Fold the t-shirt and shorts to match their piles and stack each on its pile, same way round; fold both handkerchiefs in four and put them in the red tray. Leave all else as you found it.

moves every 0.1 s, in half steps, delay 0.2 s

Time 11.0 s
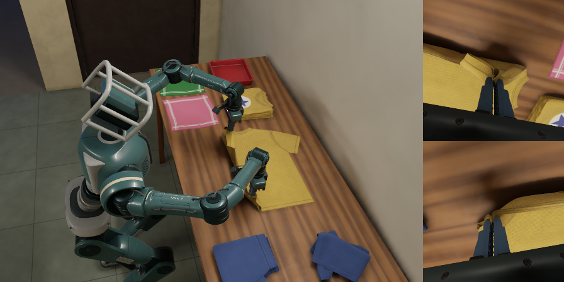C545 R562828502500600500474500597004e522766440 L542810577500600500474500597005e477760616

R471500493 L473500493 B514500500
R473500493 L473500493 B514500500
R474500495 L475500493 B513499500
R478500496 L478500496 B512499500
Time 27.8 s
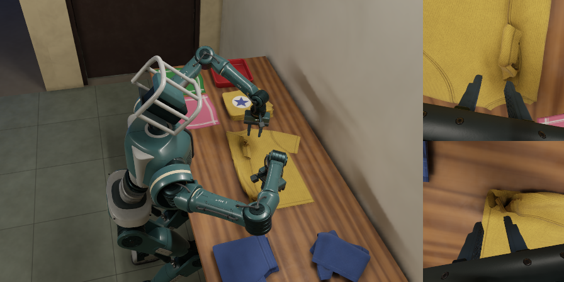C545 R576828499496600498438499579035e554765431 L570826585500600500400500510038e511749626

R485504494502492496500e491498487 L475502493498470500500
R484504496502492498497e493500489 L477502493500474502497
R488504497502492498500 L483502494500478502497
R492502497502494498500 L487502494500482500500e495502506
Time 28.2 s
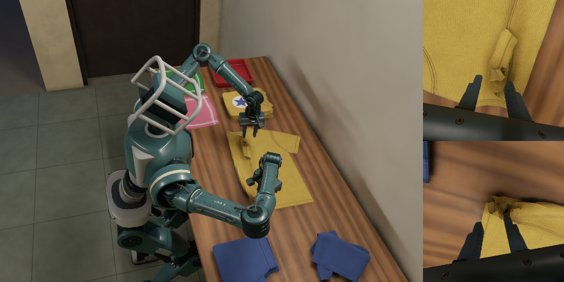C545 R573829498499600499433500574035e552765428 L565826584500600500401500487038e508746627

R494502497 L490502497500488500500e497508510
R496500498500498500500 L492502499500492500500e499510508
Le500506504
hold
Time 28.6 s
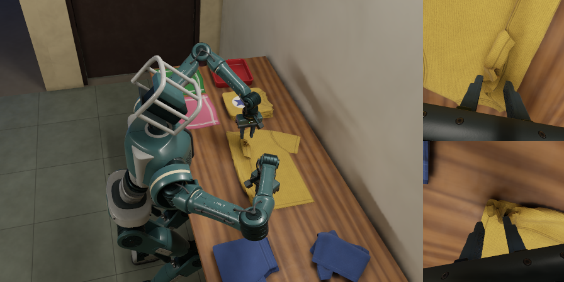C545 R571829497500600500430500571032e551765426 L562826583500600500403500475035e507746628

hold
R498512502500502500500 L500510498
R496524504500506500497 L500522498
R496534502500508500500 L498532500
R498534502500510500500 L498534500
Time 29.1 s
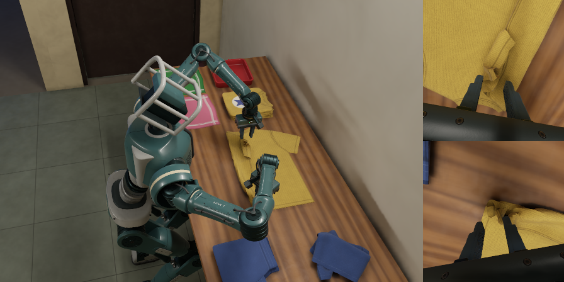C545 R571830497500600500430500571032e551766426 L562827583500600500403500474035e507747629

R496530502500508500500 L500530500
R496524502500506500500 L500524500
R498514502 L500514500
L500504500
